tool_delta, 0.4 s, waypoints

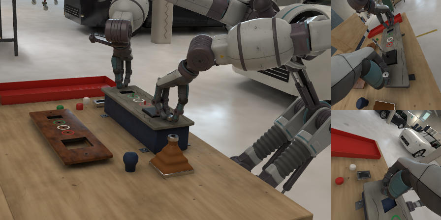R -146 483 1792, 0 100 0, 22 0 98, 15, tips 22 39 153, 31 74 155, 6 75 154. L 46 482 1434, 1 100 0, 77 -1 -64, 16, tips 21 -39 152, 30 -77 154, 6 -74 154. Base. Camera 606, 2 31 95, 100 -6 0

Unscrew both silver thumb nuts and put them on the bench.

R499500499500501448486t501523493i499486495m500493497 L501498500500499449486t503480494i499515495m500505498 B500500500
